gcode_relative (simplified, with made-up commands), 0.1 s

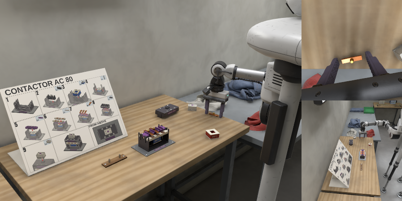R 686 -121 874, 1 1 -100, 88 48 1, 63. Base. Camera -334 789 1465, 82 -44 -37, -47 -88 2

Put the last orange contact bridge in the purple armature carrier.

G91 G1 X0.2 Y0.0 Z-0.3 A0.0 B0.0 C0.0 S40.0
